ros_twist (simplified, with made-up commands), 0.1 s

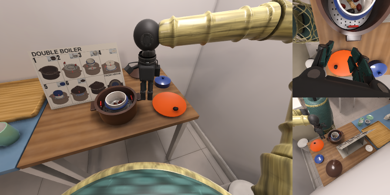R 507 -9 137, 1 0 -100, 100 -7 1, 54. Head -1 44. Camera 132 -2 464, 72 -1 -69, -1 -100 0

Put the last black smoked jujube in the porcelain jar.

twist: {linear: {x: -0.003, y: -0.215, z: -0.069}, angular: {x: -0.01, y: -0.03, z: 0.19}}
gripper: {position: 0.054}
head: {pan: 0.00, tilt: 0.00}
